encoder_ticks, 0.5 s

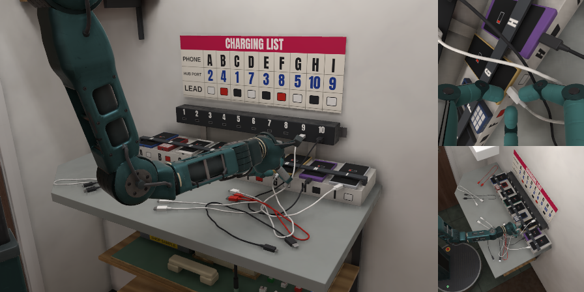R joints -1 5 85 73 -18 105, 611 71 58, 68 21 -70, -66 -23 -71, 23, tips 0 -19 136, 17 10 136, -17 10 136. Torso joints 756. Base. Camera -127 -645 491, 57 76 -33, 79 -61 -3
2036,2107,3018,2883,1845,3245,23,0,-19,136,17,10,136,-17,10,136,756,0,0,2048

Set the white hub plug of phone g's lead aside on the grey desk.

2041,2089,3110,2692,1802,3445,26,0,-22,136,19,11,137,-20,12,136,756,0,0,2048
